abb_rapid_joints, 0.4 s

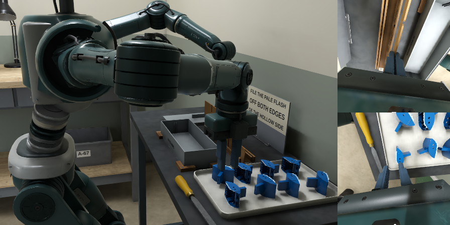R joints 115 76 -122 121 -89 80 -52, 366 -338 114, 0 1 -100, 100 9 0, 24. L joints 110 5 -123 76 -62 67 -31, 505 9 122, 1 1 -100, -100 1 -1, 2. Torso joints 389. Base. Camera 42 -955 451, 27 92 -30, 96 -28 1
T_ROB_R: MoveAbsJ [114.5,76.5,-121.7,120.9,-88.8,80.1,-52.4], vmax, fine, tool0;
T_ROB_R: g_MoveTo 24.4;
T_ROB_L: MoveAbsJ [109.8,4.9,-122.8,76.0,-61.9,67.4,-30.9], vmax, fine, tool0;
T_ROB_L: g_MoveTo 2.1;
Set_torso [388.6];
Set_base [0.0,0.0,0.0];

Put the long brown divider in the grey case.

T_ROB_R: MoveAbsJ [114.7,76.5,-121.6,120.9,-88.7,80.3,-52.5], vmax, fine, tool0;
T_ROB_L: MoveAbsJ [117.3,9.6,-123.9,100.6,-64.8,59.0,-14.7], vmax, fine, tool0;
T_ROB_L: g_MoveTo 0.0;
Set_torso [387.5];
Set_base [-0.2,0.0,0.0];
